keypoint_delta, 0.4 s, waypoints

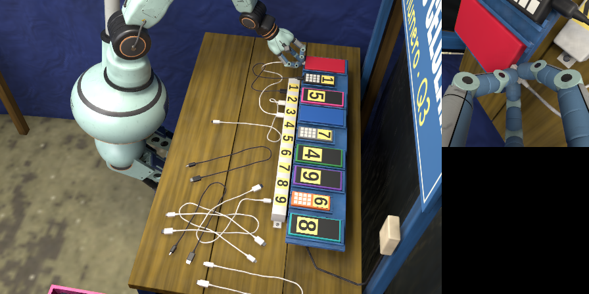R 267 1147 1296, 69 71 -10, -70 70 13, 4, tips 0 -5 143, 12 4 144, -12 4 145. Base. Camera 1232, -1 78 62, 100 1 0

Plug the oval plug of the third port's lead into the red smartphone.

R500500502497503499503497497t500497501i493499498m507499497 B500500500
